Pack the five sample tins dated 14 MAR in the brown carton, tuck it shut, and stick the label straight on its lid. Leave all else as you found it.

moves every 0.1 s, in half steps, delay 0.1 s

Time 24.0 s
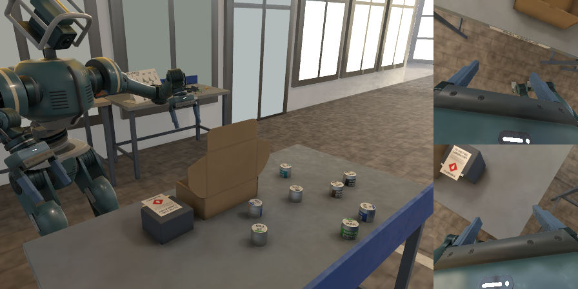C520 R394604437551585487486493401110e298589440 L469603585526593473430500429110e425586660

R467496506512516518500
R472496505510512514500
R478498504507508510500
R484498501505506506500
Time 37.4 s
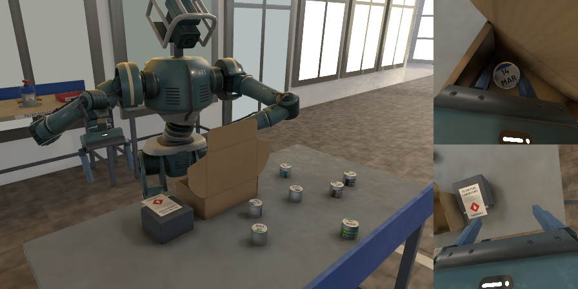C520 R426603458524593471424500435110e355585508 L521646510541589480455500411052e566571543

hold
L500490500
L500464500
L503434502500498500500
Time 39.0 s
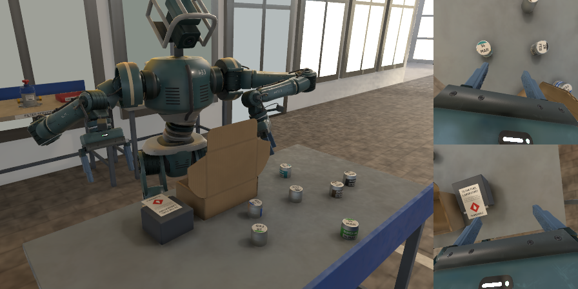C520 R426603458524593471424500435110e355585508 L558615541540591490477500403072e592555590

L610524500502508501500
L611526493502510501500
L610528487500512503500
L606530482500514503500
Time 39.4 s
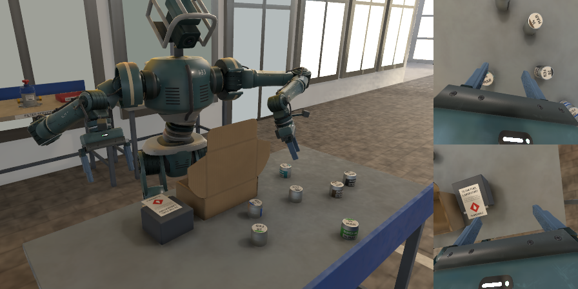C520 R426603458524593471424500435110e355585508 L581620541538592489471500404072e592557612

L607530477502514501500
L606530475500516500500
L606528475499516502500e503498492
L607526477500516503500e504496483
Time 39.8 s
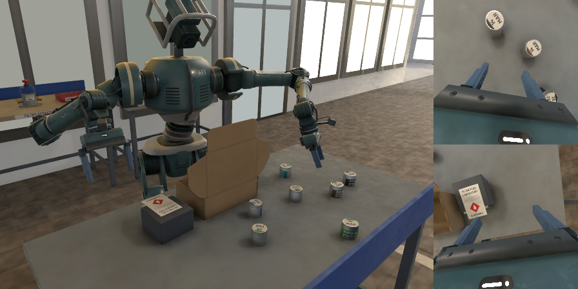C520 R426603458524593471424500435110e355585508 L604627537536592485461500408072e591558617

L608520483500514503500e505498479
L605516494502512504500
L590510508502508504500
L569510517502504504500
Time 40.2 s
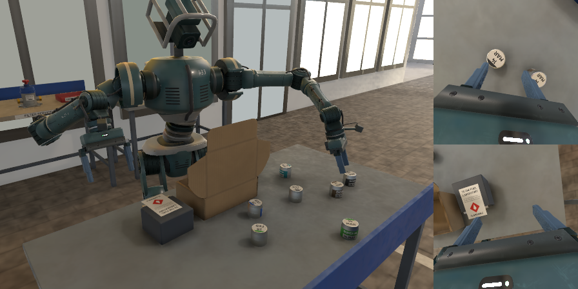C520 R426603458524593471424500435110e355585508 L627631535531594483453500412072e592557614

L536504511
L512502504
hold
hold
hold
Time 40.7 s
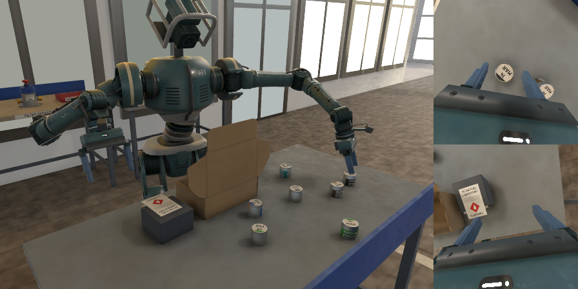C520 R426603458524593471424500435110e355585508 L634632537530594483452500412072e592558613

L500504500
L504528498
L508552496
L505558496
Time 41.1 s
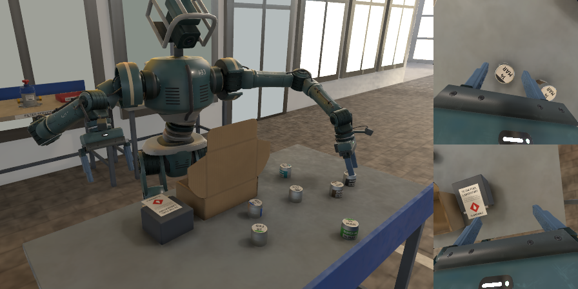C520 R426603458524593471424500435110e355585508 L635636537530594483452500412072e592558612

L501548498
L500536500
L500528500
L500514500
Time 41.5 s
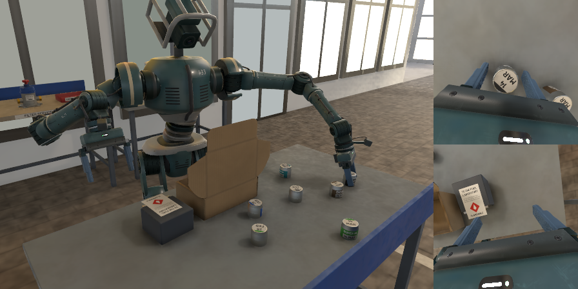C520 R426603458524593471424500435110e355585508 L635645536530594483452500412072e592561608

L499506502
hold
L500500500500500500460
L500498500500500500460
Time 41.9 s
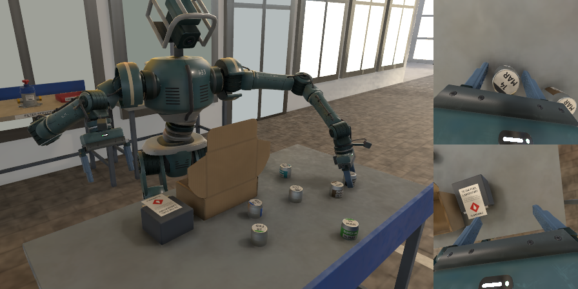C520 R426603458524593471424500435110e355585508 L635647537530594483452500412072e592562607

L500498500500500500460
L500500500500500500468
hold
hold
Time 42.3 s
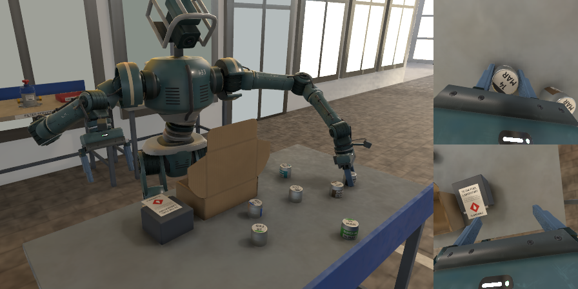C520 R426603458524593471424500435110e355585508 L635646537530594483452500412046e592562607

L500496500
L500470500
L500438497
L491414491500496500500e501474516
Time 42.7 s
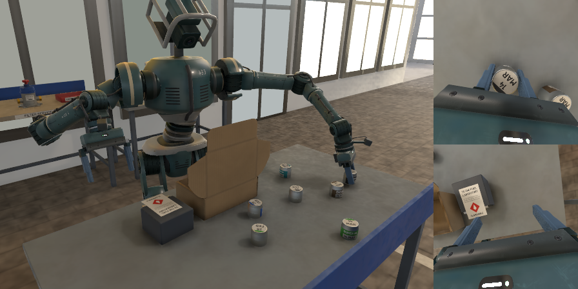C520 R426603458524593471424500435110e355585508 L635642537530594483452500412045e592561608

L478404482500492500500
L452416481500490500500
L426436484500490500500
L407454493501490498500
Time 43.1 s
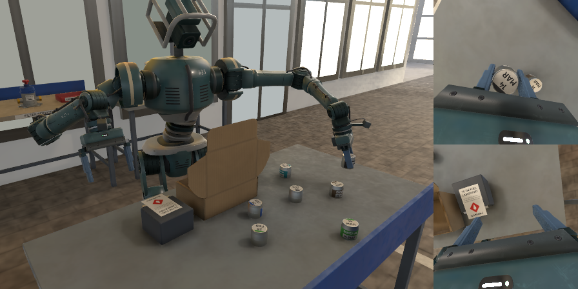C520 R426603458524593471424500435110e355585508 L627624533531594485457500410045e592557612

L400466503500492500500
L397474510
L394478515502498501500
L394482515502498501500
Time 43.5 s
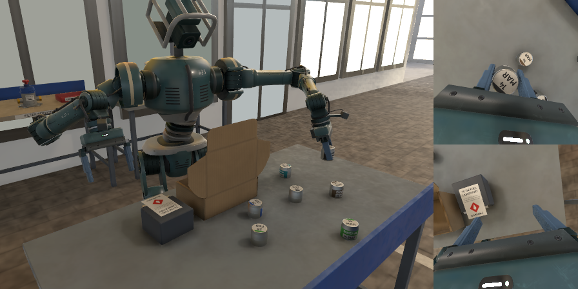C520 R426603458524593471424500435110e355585508 L606617534532594486461500408045e591556615

L395486514
L392488514e502492487
Re496496502 L389488512499504502500e505490476
L391488506499506502500e505490462
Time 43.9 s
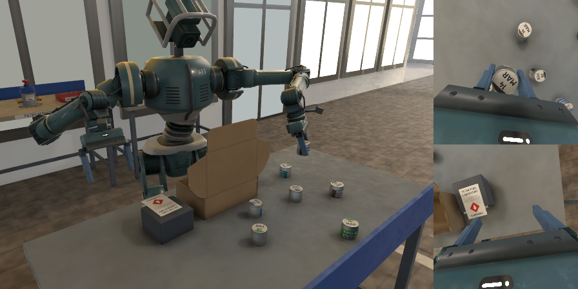C520 R426603458524593471424500435110e355585508 L584614537532594487461500408045e592555615

L392490504502506501500e508492447
L394492498502508501500e506490426
L391494494502510501500e501486408
L393494485500512500500
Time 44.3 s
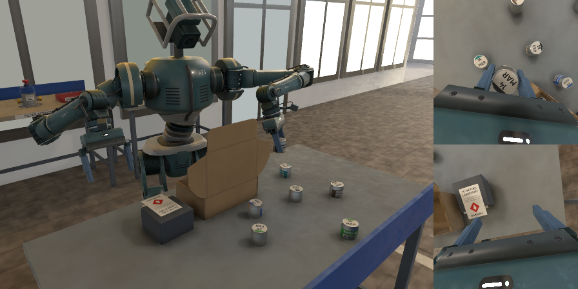C520 R426603458524593471424500435110e354585508 L561612538531594485456500410045e593553604

L393496478500514500500
L395500468500518503500
L398504457500522503500
L406504446499524502500
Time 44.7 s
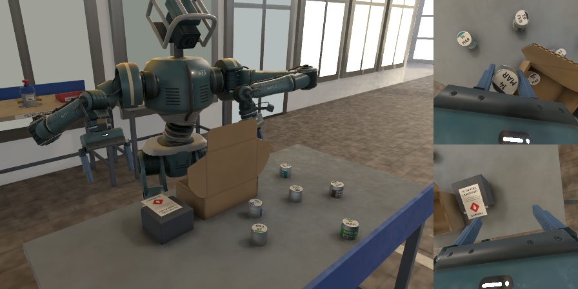C520 R426603458524593471424500435110e354585507 L538611532529594482446500416045e589551578

L409506438500526500500e445498390
L415510430500528500500e439500403
L421514425500530500500e438502417
L427516419499530502500e441508431
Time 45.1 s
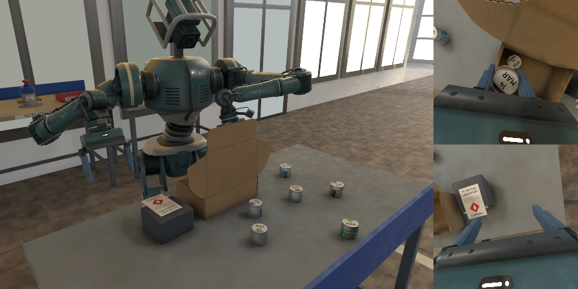C520 R426603458524593471424500435110e354585508 L519613518525594477431501428045e578551554

L432516415499532502500e447508443
Re502504501 L436522411499532502500
L442528412499532502500
L455536424499528502500
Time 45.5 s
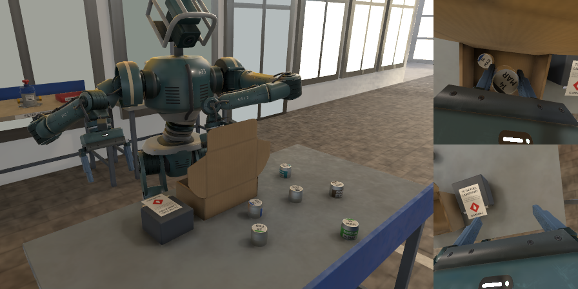C520 R426603458524593471424500435110e354585508 L505617501519594472417501445045e565553541

L468538441497522500500
L486526468
L498510489
L501500498500500500500
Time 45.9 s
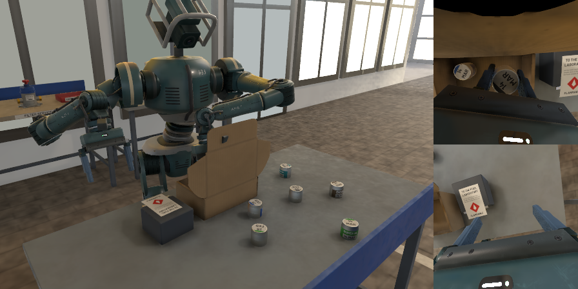C520 R426603458524593471424500435110e355585508 L499624490515594469410500456045e558558536

hold
L500502500
L495524494
L489548492e483522490
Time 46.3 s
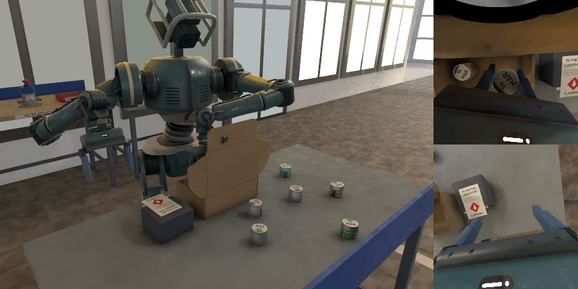C520 R426603458524593471424500435110e355585508 L499624490515594469410500456045e558558536

L490564493e486528492
L497566498
L499558502
L500544500
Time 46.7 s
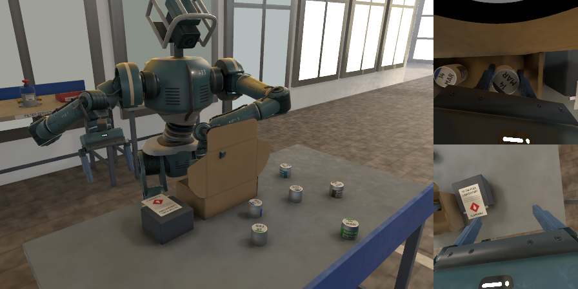C520 R426603458524593471424500435110e355585508 L497638489515594470410500455045e555564534

L498532499
L500524500
L500514503
L500504500500502500510
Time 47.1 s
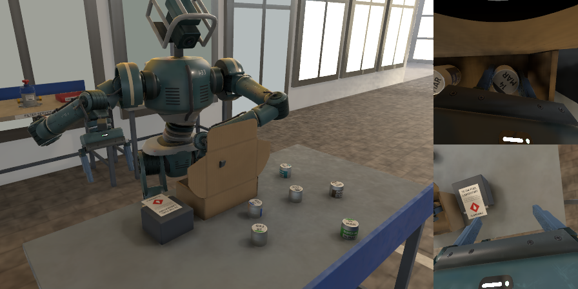C520 R426603458524593471424500435110e355585508 L497644489515594469410500455045e554569534

L500500500
hold
hold
L500494500
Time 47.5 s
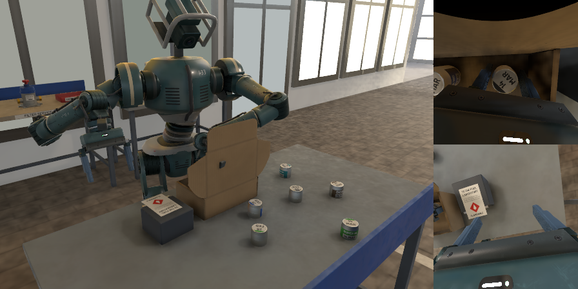C520 R426603458524593471424500435110e355585508 L497645489515594469410500456055e554569534

L500468500
L502436501500498500516e510460500
L511412513e524442507
L521402525e534442517
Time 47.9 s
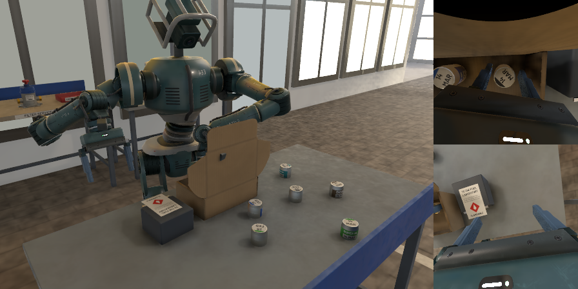C520 R426603458524593471424500435110e355585508 L498635489515594469410500456055e555565534

Re500502500 L534406541498498499500e545444530
L545414551e554446541
L554420558498498499500
L560424560497498498500
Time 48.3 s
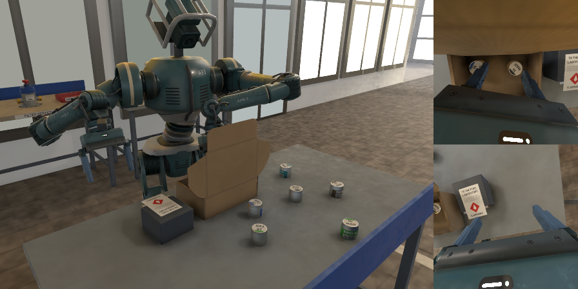C520 R426603458524593471424500435110e355585508 L505615499516593468411499455071e564553540

L565430561497496498500
L570434560
L579436558500498497500
L584440555498498496500e557472606
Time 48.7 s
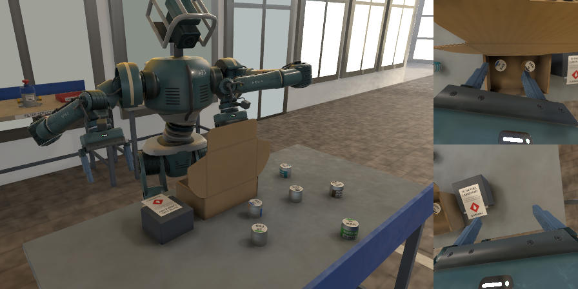C520 R426603458524593471424500435110e355585508 L519600511517592466411499454071e577545555

L590448546497496498500e550482616
L595454538497498498500e544496624
L604464522497498498500
L610474504495498497500
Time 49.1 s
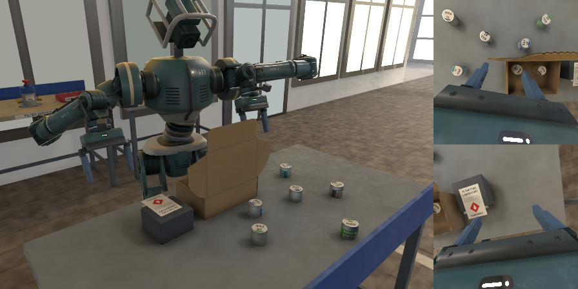C520 R426603458524593471424500435110e355585508 L539589521519591463412499453071e589541580

L611488485
L608500469498500496500
L605512452496500495500
L596520441495500497500
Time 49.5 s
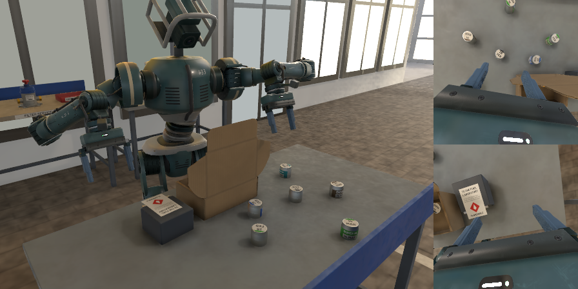C520 R426603458524593471424500435110e355585508 L562587517521590461412500452071e592546599

L589528433495500497500e501510488
L582534428495502497500e500506476
L575536421495502497500e499508460
L569542416495500497500e497512446
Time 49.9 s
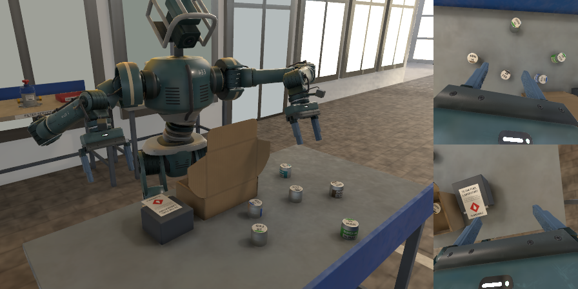C520 R426603458524593471424500435110e355585508 L581593503523588458412500452071e593549597

L561546411e493514437
L555548409494500498500e489516429
L548550404494498498500e484520422
L541552404493498495500e478524416
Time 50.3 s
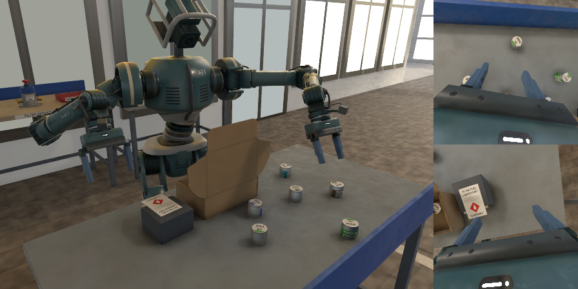C520 R426603458524593471424500435110e355585508 L595603485524586456412500452071e591552585

L530556402493498495500e470526410
L523560401493498495500e461530409
L515564403492496497500
L509568408492496497500
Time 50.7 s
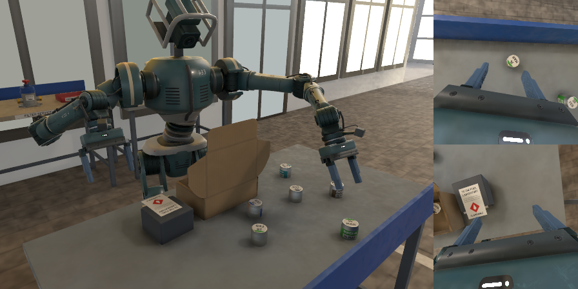C520 R426603458524593471424500435110e355585508 L602615465527584453413500450071e585557567

L500572427
L496568450497498498500
L494542474
L494516488
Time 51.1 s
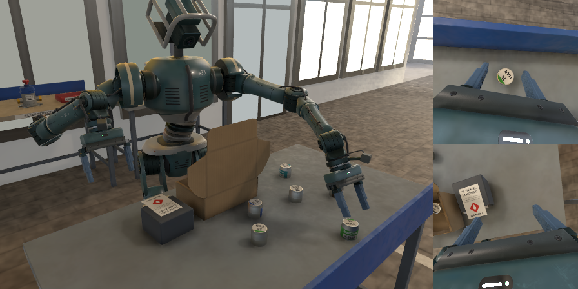C520 R426603458524593471424500435110e355585508 L604629452529582452414500448071e574567551

hold
hold
hold
hold
L498500499
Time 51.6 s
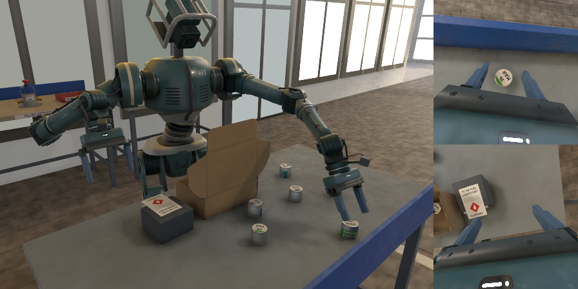C520 R426603458524593471424500435110e355585508 L603630451530582451414500448071e573568550

hold
L498500499
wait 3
L501528498
L501556498
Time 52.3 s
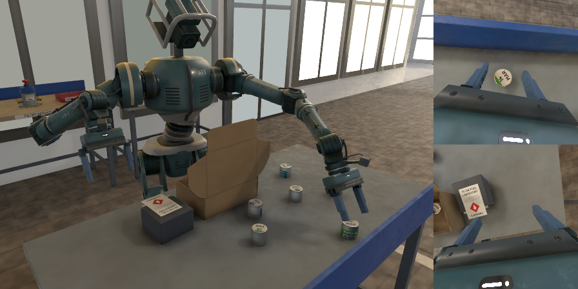C520 R426603458524593471424500435110e355585508 L603630451530582451414500448071e572568549

L500566500
L500550500
L500536500
L500530500
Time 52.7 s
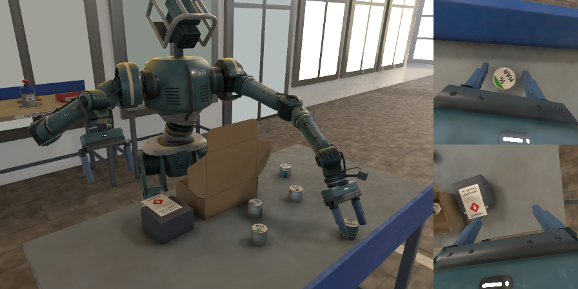C520 R426603458524593471424500435110e355585508 L603641451530582451414500448071e568575547

L500516500
hold
hold
L500500500500500500460
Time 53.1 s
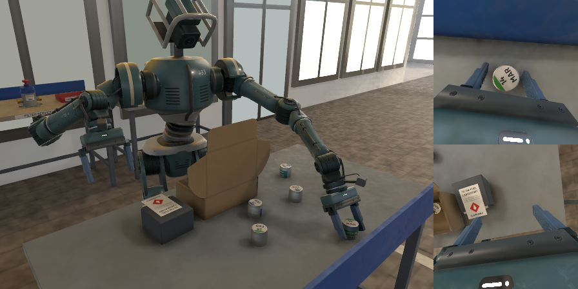C520 R426603458524593471424500435110e355585508 L603645451530582451414500448071e567577546

L500500500500500500460
L500500500500500500464
hold
hold
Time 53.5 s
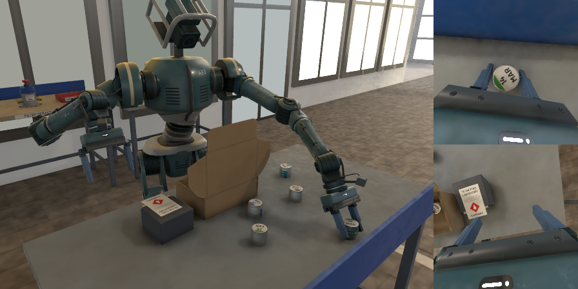C520 R426603458524593471424500435110e355585508 L603645451530582451414500448048e567577546

hold
L500494500
L500468500e516474509
L499436502
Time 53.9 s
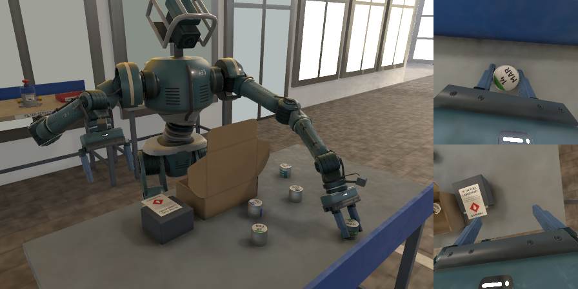C520 R426603458524593471424500435110e355585508 L603645451530582451414500448045e567577546

L494412513500502500500
L485402524500506500500
L476404541500508500500
L468414556500508500500e554444570
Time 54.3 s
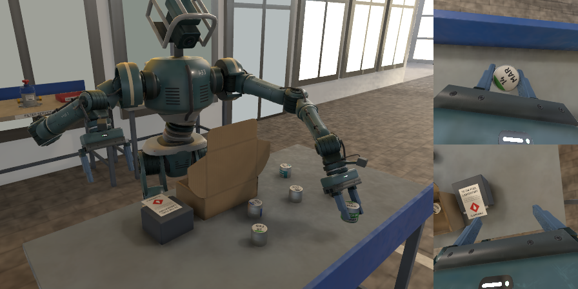C520 R426603458524593471424500435110e355585508 L602628453529582450413500450045e576567553

L461422568
L458432576
L456440579502498501500
L457442582502494501500
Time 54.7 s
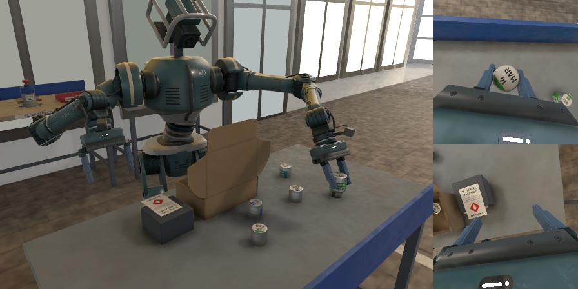C520 R426603458524593471424500435110e355585508 L594611467527582449412500453045e586557568

L455446584502492501500e519472563
L453450587500490500500e517476563
L452454589500488500500e513480561
L450454587499486502500e507480552
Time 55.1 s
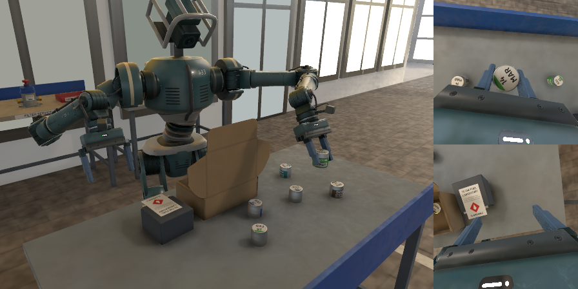C520 R426603458524593471424500435110e355585508 L584600485530582451414500448045e591551583

L446456587502486501500
L443460584502486501500
L437462583502484501500
L432464579500484500500
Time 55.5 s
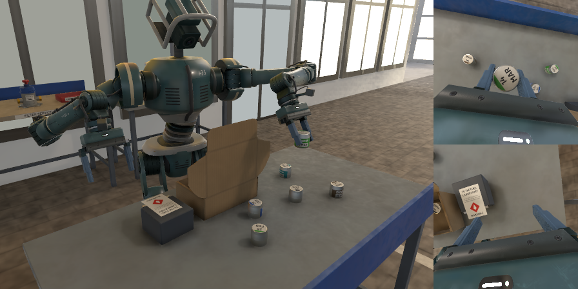C520 R426603458524593471424500435110e355586508 L573591503534582454420500440045e592548593

L426468573500484500500
L418472564502486501500e494468471
L407480549502488501500
L398488533500490500500
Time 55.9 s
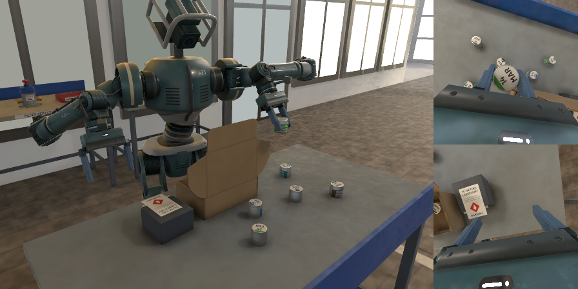C520 R426603458524593471424500435110e355585508 L557584519539582457427500432045e591544592

L391500511e457458381
L392510490e437442377
L394522474e422440379
L402534465502502501500e415456391
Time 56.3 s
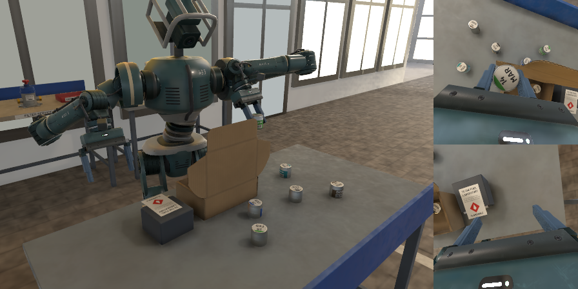C520 R426603458524593471424500435110e355585508 L535583522541581459430500429045e583533569

L411546456502506501500e418488401
L417556454500508500500e427516409
L427568454499508502500e433534421
L435578457499506502500
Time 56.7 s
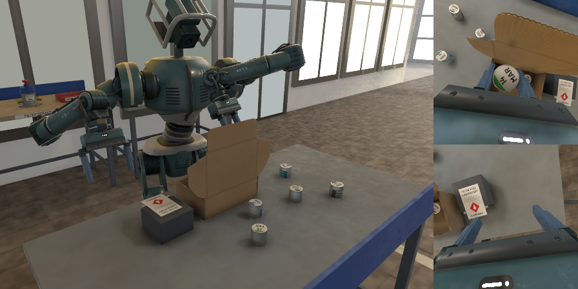C520 R426603458524593471424500435110e355585508 L516592513540582459428501431045e565529547

L449588464499506502500
L464596472499506502500
L478592482
L487578491e478546479
